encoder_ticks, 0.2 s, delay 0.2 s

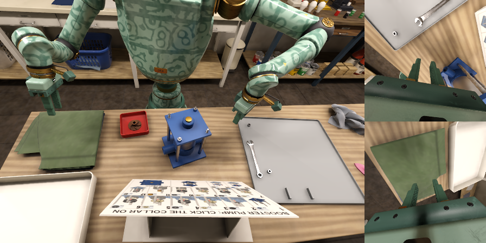R joints 22 35 -9 122 160 141 -134, 445 -315 172, 34 -2 -94, 91 25 33, 38. L joints 56 80 -69 127 104 -96 -50, 331 355 142, -1 0 -100, 80 -60 0, 24. Torso joints 389. Base. Camera 770 148 660, -59 -2 -81, -14 99 8
2299,2443,1951,3439,3866,3657,522,38,2686,2956,1262,3493,3230,952,1474,24,389,0,0,2048

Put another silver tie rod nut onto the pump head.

2299,2444,1950,3439,3865,3658,522,38,2561,3094,1198,3462,3081,1224,1651,24,389,0,0,2048
